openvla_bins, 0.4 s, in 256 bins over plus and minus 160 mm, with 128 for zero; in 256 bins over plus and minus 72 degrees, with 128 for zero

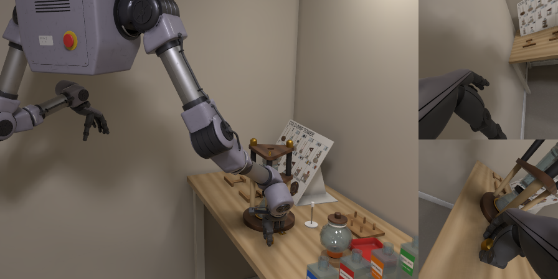R 201 337 1338, 1 96 27, 4 -27 96, 28, tips 14 25 124, 22 67 125, 5 69 126, -12 43 57, -28 40 51. L -465 -21 1614, 2 96 27, -47 25 -85, 96, tips 15 12 123, 26 -105 124, 5 -106 125, -16 -106 122, -40 -102 103. Base. Camera 706, -1 -96 -27

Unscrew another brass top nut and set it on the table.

129 125 127 127 132 128 95 129 129 129 128 128 128 128 128 128 128 127 133 128 127 133 128 128 128 128 128 128 255 128 128 128 128 128 128 128 128 128 128 128 128 128 128 128 128 128 128
